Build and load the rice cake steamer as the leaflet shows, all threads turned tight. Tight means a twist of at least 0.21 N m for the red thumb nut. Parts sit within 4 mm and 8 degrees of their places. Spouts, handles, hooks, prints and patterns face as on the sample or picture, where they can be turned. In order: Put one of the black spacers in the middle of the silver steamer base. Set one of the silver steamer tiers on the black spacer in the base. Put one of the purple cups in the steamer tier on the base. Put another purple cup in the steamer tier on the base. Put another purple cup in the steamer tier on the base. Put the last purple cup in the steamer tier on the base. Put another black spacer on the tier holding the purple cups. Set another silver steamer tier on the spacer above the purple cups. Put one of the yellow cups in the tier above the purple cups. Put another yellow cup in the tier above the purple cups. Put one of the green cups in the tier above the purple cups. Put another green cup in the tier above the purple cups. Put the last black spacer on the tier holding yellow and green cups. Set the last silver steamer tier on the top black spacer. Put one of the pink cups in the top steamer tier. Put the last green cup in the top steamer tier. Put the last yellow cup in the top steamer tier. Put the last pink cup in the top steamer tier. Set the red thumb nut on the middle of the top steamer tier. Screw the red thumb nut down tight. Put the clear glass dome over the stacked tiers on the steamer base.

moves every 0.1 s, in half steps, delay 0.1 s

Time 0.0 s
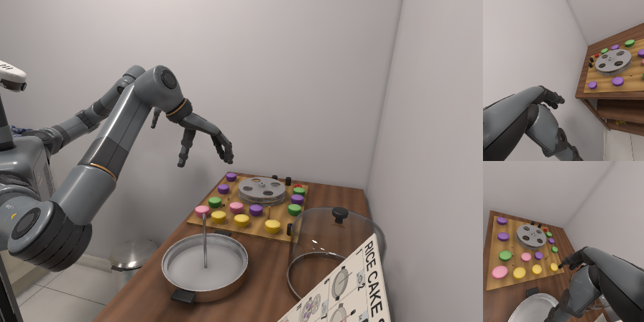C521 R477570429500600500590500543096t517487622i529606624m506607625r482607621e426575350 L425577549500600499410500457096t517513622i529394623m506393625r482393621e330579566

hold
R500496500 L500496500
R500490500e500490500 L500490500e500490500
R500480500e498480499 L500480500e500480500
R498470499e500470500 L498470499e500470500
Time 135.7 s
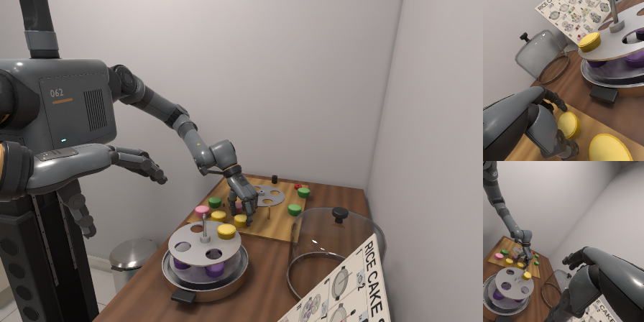C521 R455557350535587536560450562096t517487622i529606623m506607625r482607621e355577335 L503630455501600499428501570040t517492624i527416625m506456575r487460566e434568546

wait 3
Lt500497500i500504500
hold
Lt500497500i500504500
Lt500497500i500505500
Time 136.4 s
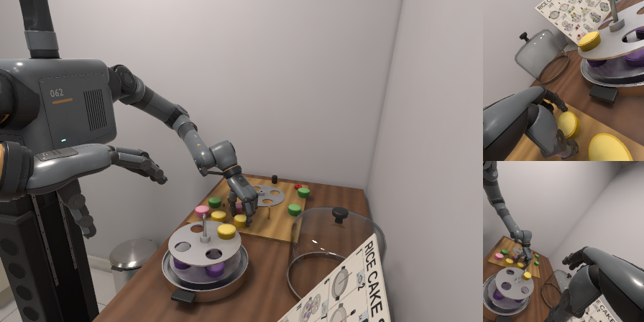C521 R455557350535587536560450562096t517487622i529606623m506607625r482607621e355577335 L503631455501600499428502570036t517490624i527420625m506456575r487460566e434568546

Lt500497500i499506500
Lt500497500i499506500
Lt500497500i499507500
Lt500499500i500503499
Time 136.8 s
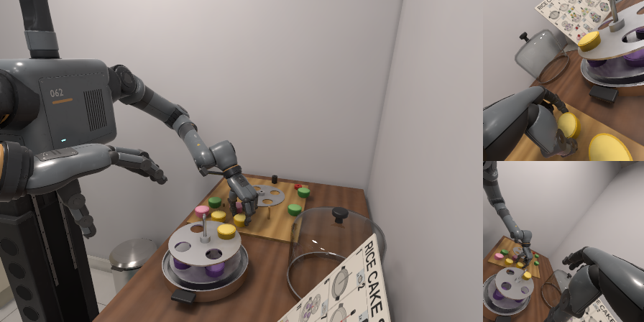C521 R455557350535587536560450562096t517487622i529606623m506607625r482607621e355577335 L503631455501600499428502570030t517487624i526425626m506456575r487460566e434568546

Lt500495500i499506499m500500499
Lt501491499i500509498m500500497r500500497
Lt501488499i499510498
Lm500500497r500500497
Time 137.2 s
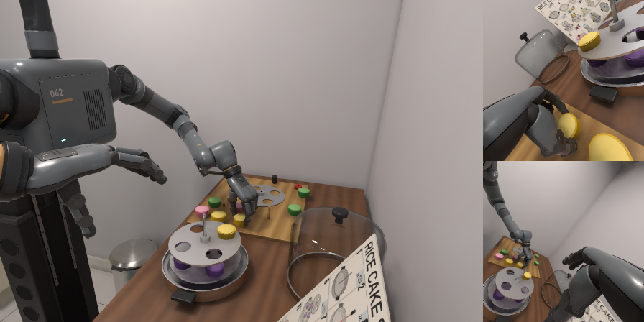C521 R455557350535587536560450562096t517487622i529606623m506607625r482607621e355577335 L503631455501600499428502570029t516487624i526428625m506456574r487460566e434568546

L500488500t501488499i499512498m500500497r500500497
L500466500m500500497r500500497
L498438496t502488499m500500497r500500497
L497414492e519458514
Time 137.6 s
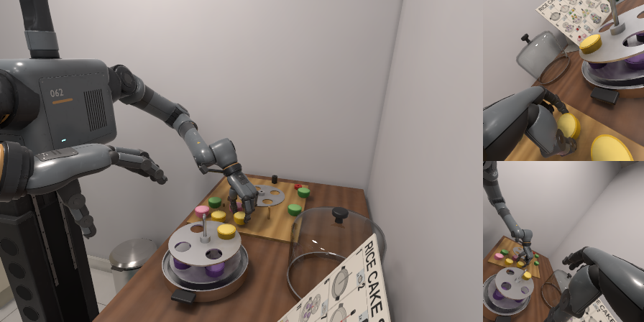C521 R455557350535587536560450562096t517487622i529606623m506607625r482607621e355577335 L503627455501600499428502570028t516486624i526428625m506456570r487460561e434567547

L489402482500504500500m500500497r500499497
L480402469500508500500
L472414454502510501500m500500497
L462428437502512501500r500499499
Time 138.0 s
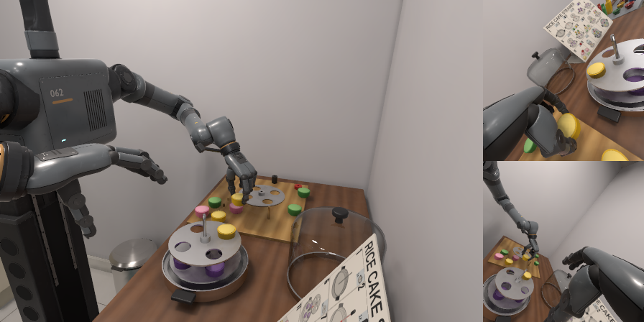C521 R455557350535587536560450562096t517487622i529606623m506607625r482607621e355577335 L500605450502600499431502572028t516486624i526428625m506456566r487459558e440557548

L454444425500516500500
L448458417499518502500m500499499r500499499
L445468414499518502500
L446474413500520500500
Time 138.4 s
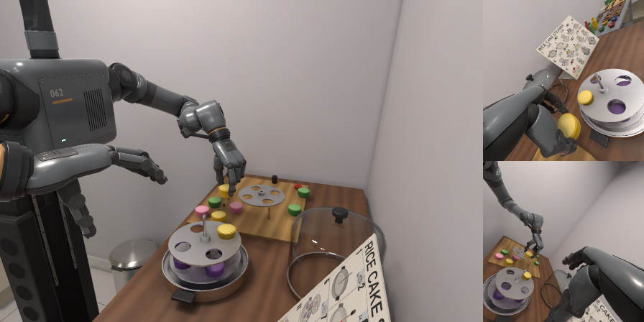C521 R455557350535587536560450562096t517487622i529606623m506607625r482607621e355577335 L491594436501600499439501579028t516486624i526428625m506456564r487458557e447559542

L446478413500520500500
L445478414499520502500
L445486414499518502500
L445504414500518500500
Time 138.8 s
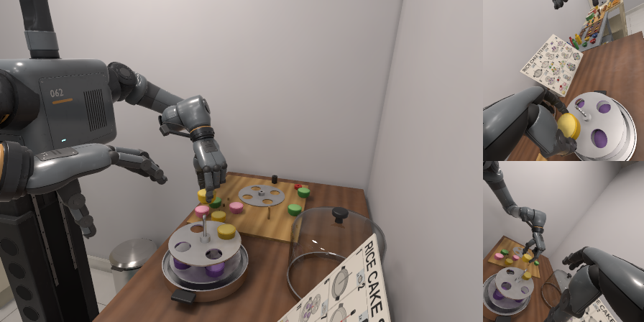C521 R455557350535587536560450562096t517487622i529606623m506607625r482607621e355577335 L477589415500600499453501588028t516486624i526428625m506455564r486458556e457564523

L451532425498516499500
L465562443497514500500
L479572466
L489564488500504500500t503488498
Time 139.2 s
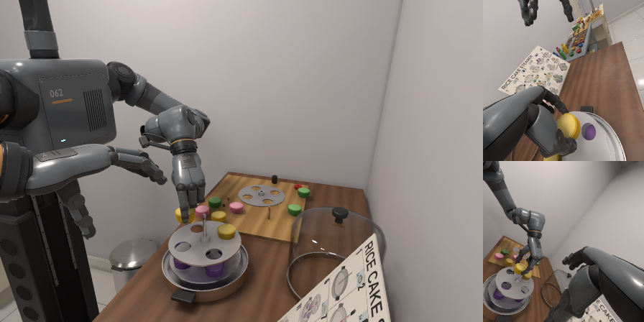C521 R455557350535587536560450562096t517487622i529606623m506607625r482607621e355577335 L467598400500600499464501593028t516486624i526428625m506455564r486458556e458570512

L496546499
L499526502e495504506
L502514501
L501508498
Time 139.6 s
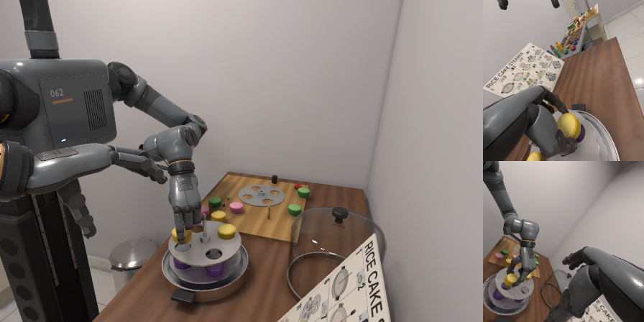C521 R455557350535587536560450563096t517487622i529606623m506607625r482607621e355577335 L466606399501600499465501593028t517486623i526428625m506455564r486458556e456571512

L500508500
L500506500
hold
L499502502
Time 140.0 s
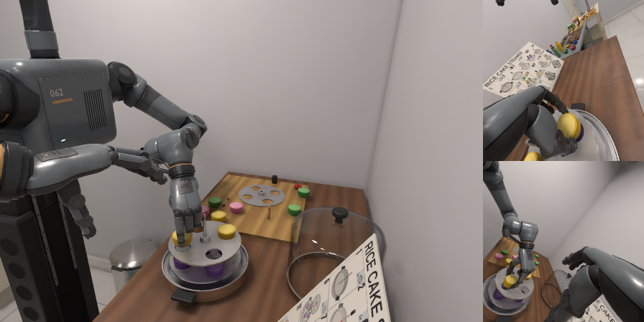C521 R455557350535587536560450562096t517487622i529606623m506607625r482607621e355577335 L466608399501600499464501593028t517486623i526428625m506455564r486458556e456572512

hold
L502500501
hold
hold
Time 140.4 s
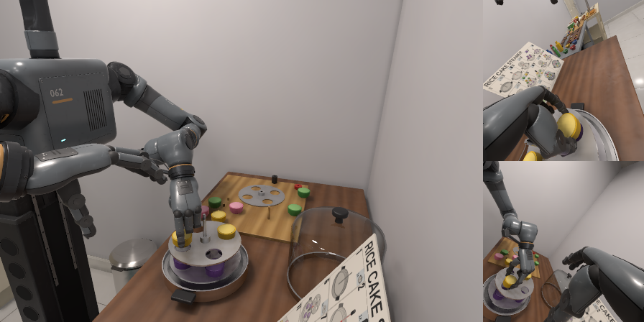C521 R455557350535587536560450562096t517487622i529606623m506607625r482607621e355577335 L466608399501600499464501593028t517486623i526428625m506455564r486458556e456572513

hold
L500504500
L500510500
L497516500
L497516500
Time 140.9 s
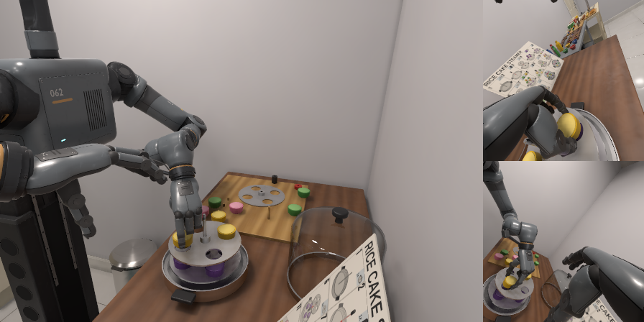C521 R455557350535587536560450562096t517487622i529606623m506607625r482607621e355577335 L467609399501600499464501593028t517486623i526428625m506455564r486458556e455572513

L500512500
L500508500
hold
L500502500
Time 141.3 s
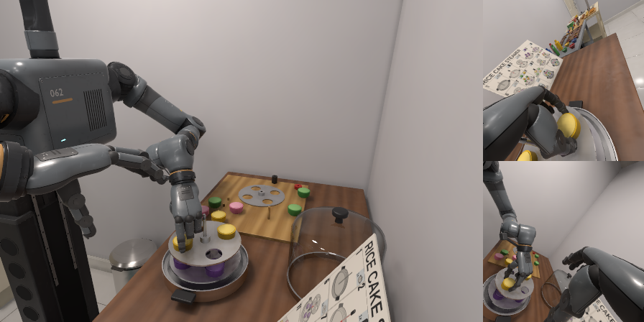C521 R455557350535587536560450562096t517487622i529606623m506607625r482607621e355577335 L466612399501600499464501593028t517486623i526428625m506455564r486458556e454573513

hold
hold
Lt501491500i499509498
Lt501497500i500503499
Lt500501500i500499500
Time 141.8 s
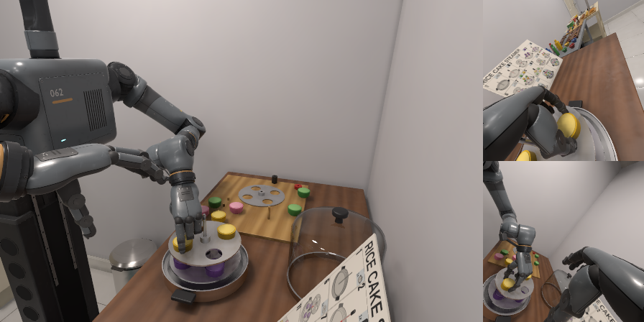C521 R455557350535587536560450562096t517487622i529606623m506607625r482607621e355577335 L466612399501600499464501593029t517487623i526428625m506455564r486458556e454573513

Li500499500
Lt500502500i500498500
Lt500502500i500498500
Lt500505500i500494500m500500502r500501502
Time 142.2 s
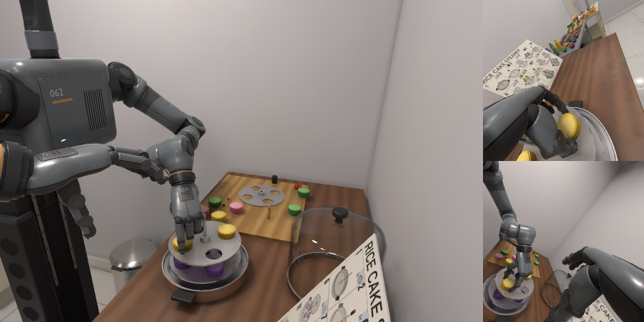C521 R455557350535587536560450562096t517487622i529606623m506607625r482607621e355577335 L466612399501600499464501593032t517488623i526426625m506455564r486458556e454573513

Lt500506500i501490500m500501505r500501505
Lt500503500m500502507r500501505
Lt500499500i500496499m500501507r500501506
Lm500500506r500501505
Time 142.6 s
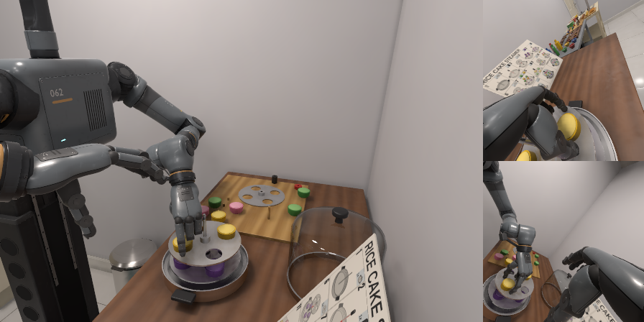C521 R455557350535587536560450562096t517487622i529606623m506607625r482607621e355577335 L466612399501600499464501593041t516493623i527416625m506457570r487459561e454573513

Lr500501504
Lr500500502
Lr500500501
L499496502
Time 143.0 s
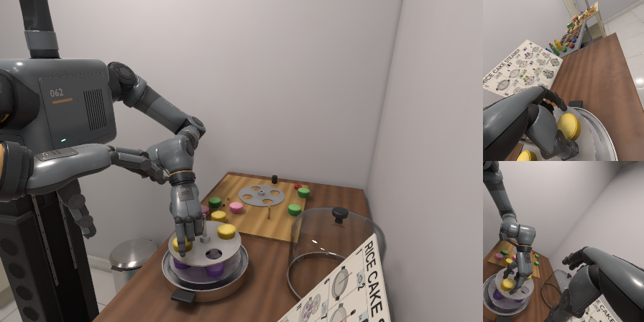C521 R455557350535587536560450562096t517487622i529606623m506607625r482607621e355577335 L466612399501600499464501593039t517492623i527416625m506456574r487460566e454573513

L500478503
L505454504
L515432513
L529420525
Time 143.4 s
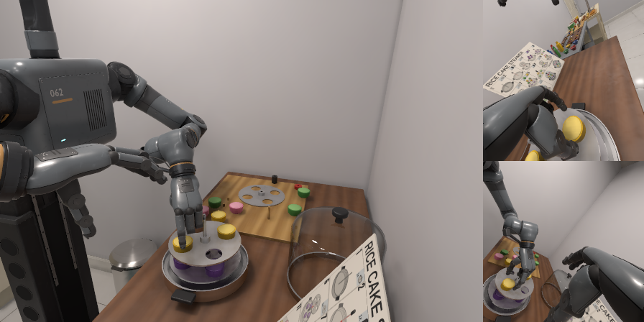C521 R455557350535587536560450562096t517487622i529606623m506607625r482607621e355577335 L467606400501600499464501593039t517492623i527416625m506456574r487460566e456572513

L547432541
L563456555500502500500
L572482563
L577502567500502500500
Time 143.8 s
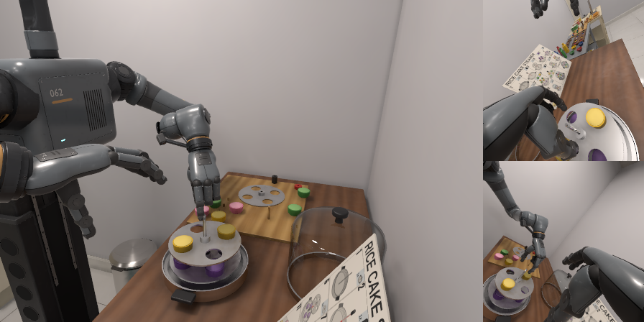C521 R455557350535586536560450562096t517487622i529606623m506607625r482607621e355577335 L479593409501600499465502594039t517492623i527416625m506456574r487460566e459563520

L577514567500504500500
L578518566
L578520566500502500500
L577520567
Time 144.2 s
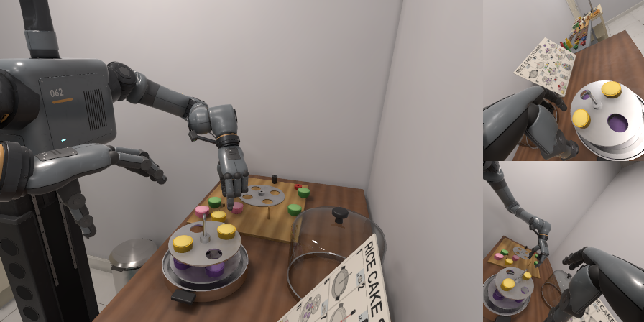C521 R455557350535586536560450562096t517487622i529606623m506607625r482607621e355577335 L498597426500600498467502595039t517492623i527416625m506456574r487460566e455557532

L577520567500502500500
L575518566
L575518566501502498500
L577518567501502498500
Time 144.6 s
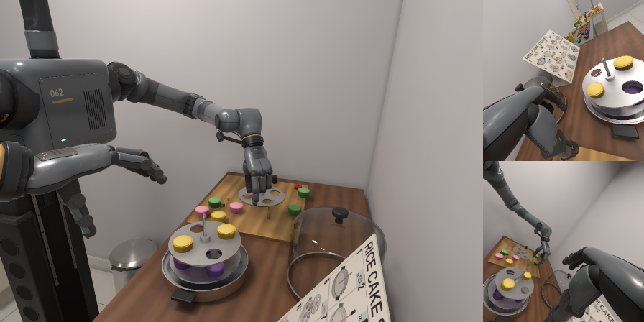C521 R455557350535586536560450562096t517487622i529606623m506607625r482607621e355577335 L515601440501600498469502595039t517492623i527416625m506456574r487460566e454554536

L577520567502502501500
L575518566500502500500
L575518566500502500500
L577520567501502498500
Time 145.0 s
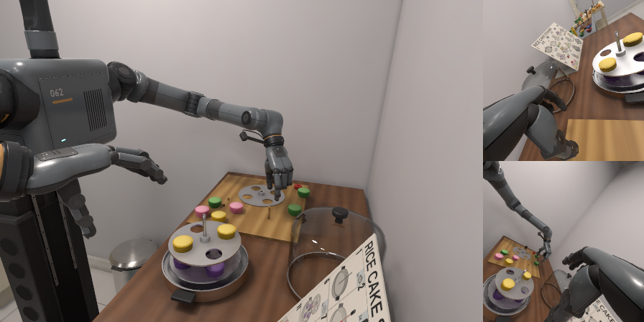C521 R455557350535587536560450562096t517487622i529606623m506607625r482607621e355577335 L530605453500600498470502595039t517492623i527416625m506456574r487460566e456553535

L577518567501502498500
L574520565
L569530558500502500500
L557542550
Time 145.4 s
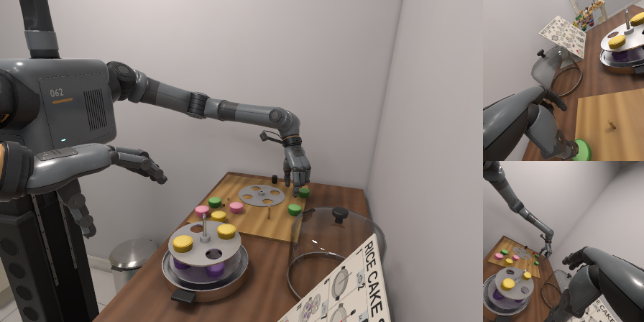C521 R455557350535587536560450562096t517487622i529606623m506607625r482607621e355577335 L547609467500600498472502596039t517492623i527416625m506456574r487460566e460553528

L535548533
L515544516
L503526505
L500508503501500498500
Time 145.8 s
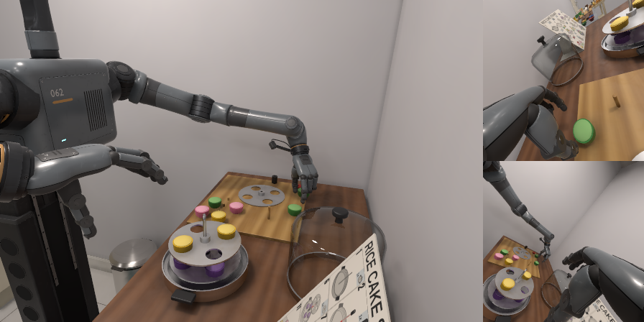C521 R455557350535587536560450562096t517487622i529606623m506607625r482607621e355577335 L553619473500600498472502596039t517492623i527416625m506456574r487460566e465554517

hold
hold
hold
L492516501
L483532501
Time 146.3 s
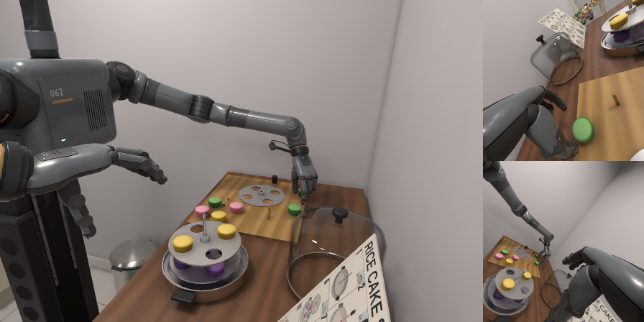C521 R455557350535587536560450562096t517487622i529606623m506607625r482607621e355577335 L553619473500600498472502596039t517492623i527416625m506456574r487460566e465554517

L483542501e491512508
L489542501
L494536500
L497526497
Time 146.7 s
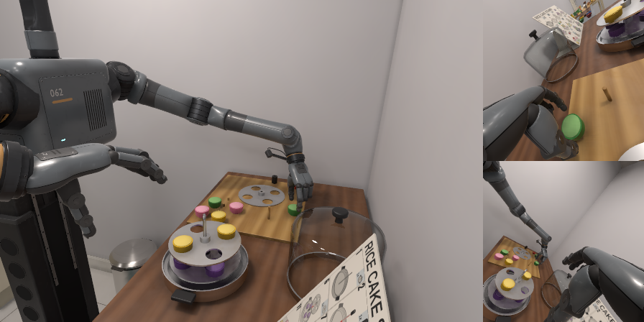C521 R455557350535587536560450563096t517487622i529606623m506607625r482607621e355577335 L550628473500600498472502596039t517492623i527416625m506456574r487460566e463558517

L501512498
hold
hold
hold
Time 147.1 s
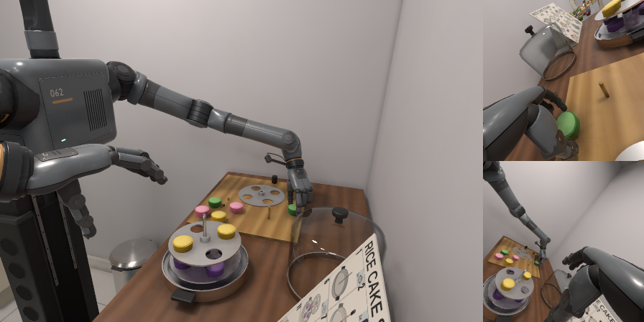C521 R455557350535587536560450562096t517487622i529606623m506607625r482607621e355577335 L550631473500600498472502596039t517492623i527416625m506456574r487460566e463558516

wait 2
Lt500496500i499506500
hold
Lt500496500i499506500
Li499505500
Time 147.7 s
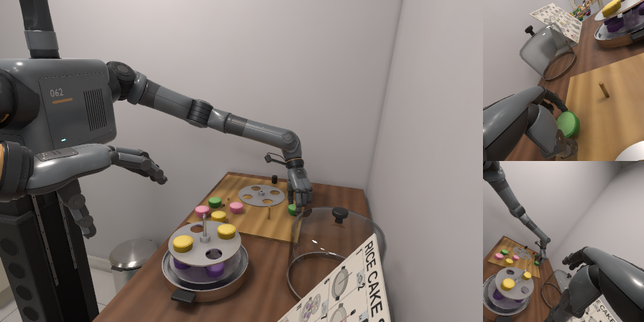C521 R455557350535587536560450562096t517487622i529606623m506607625r482607621e355577335 L550631473500600498472502596033t517488623i526421625m506456574r487460566e463558516

Lt500498500i499505500
Lt500497500
Lt500501500i500499500
Lt501497500i500503500
Lt501492499i500507499m500500497r500500498
Lt501489499i499510498r500500497
L498488499m500500497r500500497
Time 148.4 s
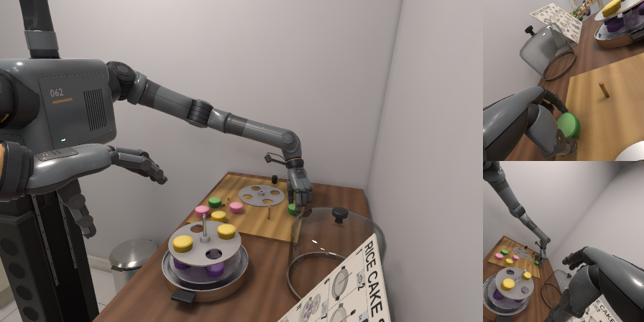C521 R455557350535587536560450562096t517487622i529606623m506607625r482607621e355577335 L550631473500600498472502596029t517486623i526426625m506456574r487460566e463558516

L497466497t501489499i499511498m500500497r500500497
L489440491500502500500m500500497r500500497
L476420482m500500497r500500497
L457420467500504500500m500500497r500500497
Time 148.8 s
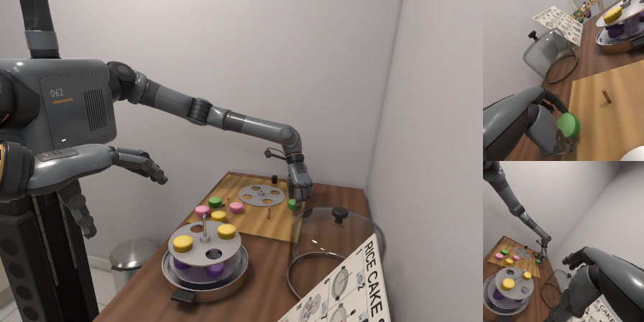C521 R455557350535587536560450562096t517487622i529606623m506607625r482607621e355577335 L549621471501600499473502596027t516485623i526427624m506456569r487460561e461556524

L439436454500506500500
L426454445500508500500m500500497r500499498e478486547
L420470440499510502500e480488538
L415482439499510502500
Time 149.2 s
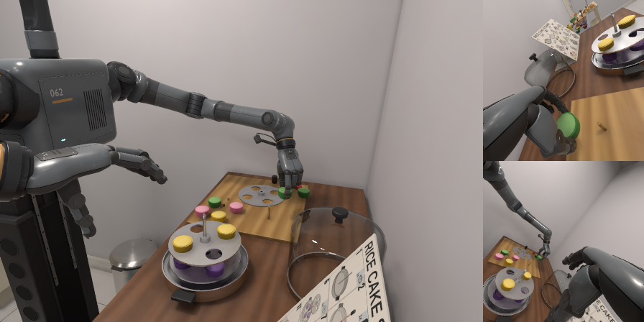C521 R455557350535587536560450562096t517487622i529606623m506607625r482607621e355577335 L537609463501600499477501597028t516485623i526427625m506456566r487460559e457553533

L414484438499508502500m500499498r500499499
L414482438499508502500
L415482439500508500500
L415484439500508500500
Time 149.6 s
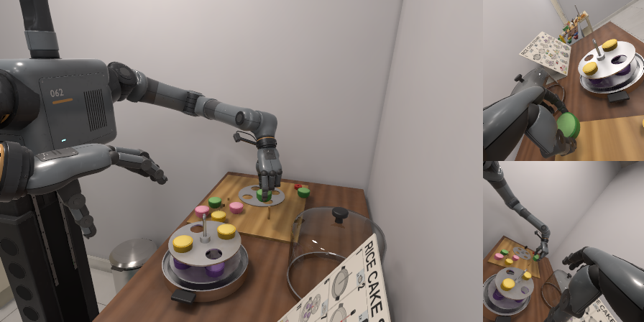C521 R455557350535587536560450562096t517487622i529606623m506607625r482607621e355577335 L518605450501600499483502599028t516485623i526427625m506455563r487458557e453553538

L415484439499510502500
L415482439499510502500
L415484439500508500500
L415484439500508500500
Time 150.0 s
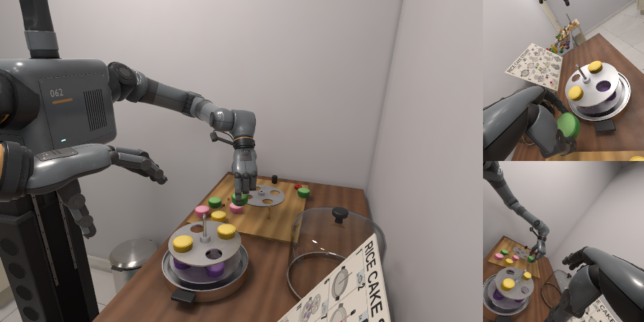C521 R455557350535587536560450562096t517487622i529606623m506607625r482607621e355577335 L497601435501600499490501600028t516485623i526427625m506455563r487458557e453555538

L415482439499508502500
L421490444499508502500
L432504451499508502500
L448520462500506500500
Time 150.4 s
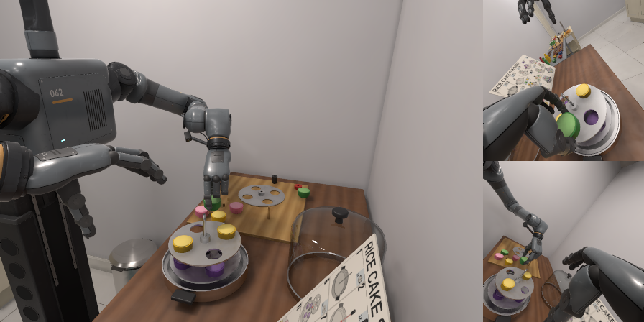C521 R455557350535587536560450562096t517487622i529606623m506607625r482607621e355577335 L478599422500600498496502600028t516485623i526427625m506455563r487458557e454559533

L472536481
L488538492499502502500
L496526499
L502514501500500500500
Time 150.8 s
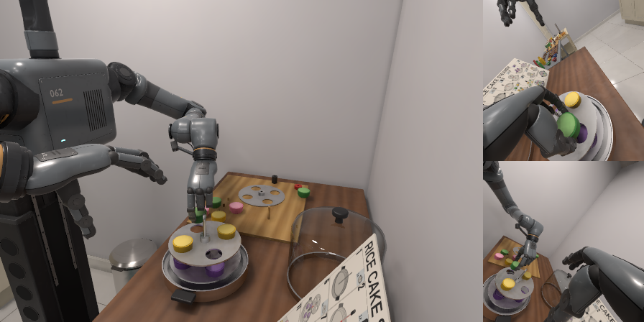C521 R455557350535587536560450562096t517487622i529606623m506607625r482607621e355577335 L473606418500600498499502600028t516485623i526427625m506455563r487458557e453563531

L502508501
L500506500
L500506500
L500504500
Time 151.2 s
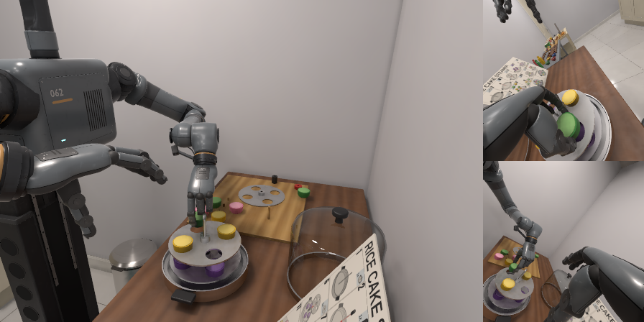C521 R455557350535587536560450562096t517487622i529606623m506607625r482607621e355577335 L473607418500600498498502600028t516485623i526427625m506455563r487458557e453563531

hold
hold
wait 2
L500502500
Le504492501
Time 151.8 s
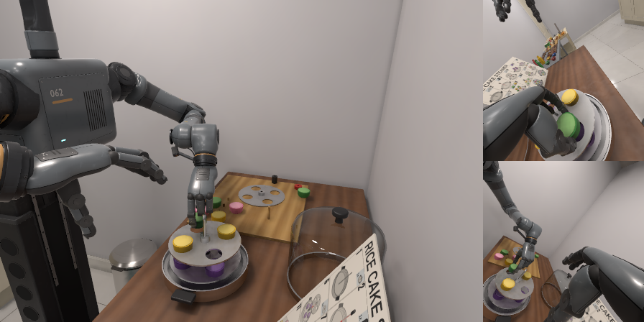C521 R455557350535587536560450562096t517487622i529606623m506607625r482607621e355577335 L473608418500600498498502600028t516485623i526427625m506455563r487458557e453564531

hold
L500498500
hold
L499502502
L496510505
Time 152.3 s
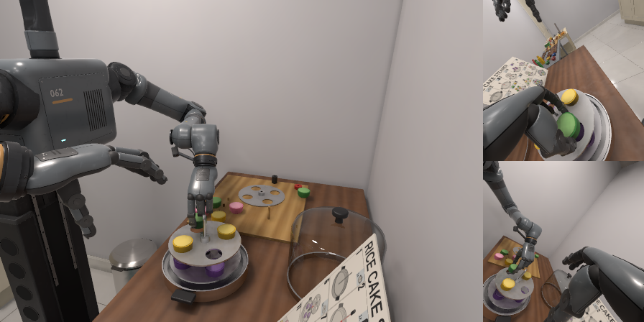C521 R455557350535587536560450562096t517487622i529606623m506607625r482607621e355577335 L473608418500600498498502600028t516485623i526427625m506455563r487458557e453563531

L496516505
L497518503t503489499r500499499
L500516500
L500512500
